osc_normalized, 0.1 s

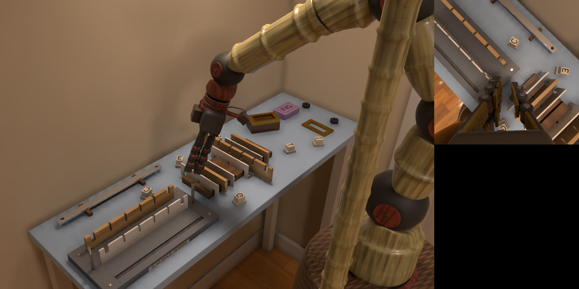R 434 287 131, 9 28 -96, 94 -35 -1, 18. Camera -440 662 834, 74 -37 -56, -44 -90 2

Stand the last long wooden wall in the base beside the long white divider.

[0.069, -0.123, 0.003, 0.005, -0.019, -0.150, 0.73]
